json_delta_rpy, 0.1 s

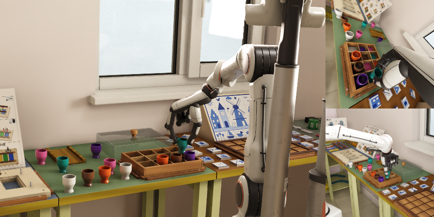R 528 -234 874, 2 1 -100, 90 43 3, 30, tips 22 38 177, 33 91 178, 9 88 178, -14 60 80, -31 60 72. Base. Camera -564 1143 1382, 64 -74 -22, -75 -66 4

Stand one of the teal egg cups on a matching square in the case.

{"arm": {"position": {"x": 0.6, "y": -0.6, "z": -2.9}, "grip": 0.11}}
